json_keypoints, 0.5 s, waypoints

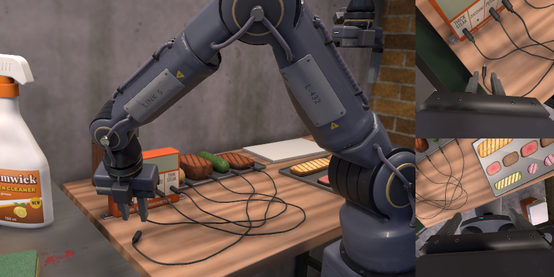R 377 17 326, 0 0 -100, 0 -100 0, 110. L 311 555 65, 36 -17 -92, -42 -91 0, 27. Camera -410 639 412, 92 -30 -25, -30 -95 2
{"right": {"points": [377.2, 17.1, 446.2, 376.9, 82.0, 326.1, 376.9, -48.0, 326.3]}, "left": {"points": [267.8, 575.2, 175.6, 300.8, 533.7, 65.3, 320.7, 576.7, 65.3]}}

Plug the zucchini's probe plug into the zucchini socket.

{"right": {"points": [377.0, 16.8, 446.3, 376.9, 81.7, 326.2, 376.9, -48.3, 326.3]}, "left": {"points": [262.5, 579.1, 172.9, 295.4, 537.8, 62.6, 315.2, 580.8, 62.6]}}
